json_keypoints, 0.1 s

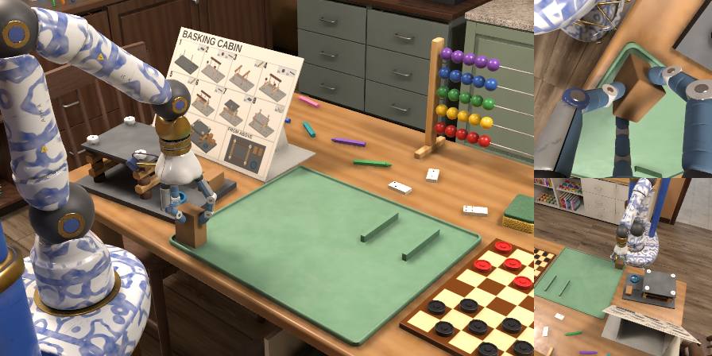R 268 -116 76, 0 0 -100, 97 -25 0, 39, tips 0 -6 145, 34 19 147, -34 18 146. Base. Camera -786 -801 840, 79 37 -48, 41 -91 -4
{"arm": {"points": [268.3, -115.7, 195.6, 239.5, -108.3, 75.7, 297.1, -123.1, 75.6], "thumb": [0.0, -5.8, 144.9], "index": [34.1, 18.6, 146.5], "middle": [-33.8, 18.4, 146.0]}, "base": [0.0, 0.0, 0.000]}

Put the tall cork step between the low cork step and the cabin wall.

{"arm": {"points": [268.4, -115.7, 203.4, 246.7, -110.1, 83.5, 289.9, -121.2, 83.4], "thumb": [0.0, -2.7, 143.2], "index": [26.2, 15.6, 145.3], "middle": [-26.1, 15.2, 144.5]}, "base": [0.0, -0.1, 0.000]}
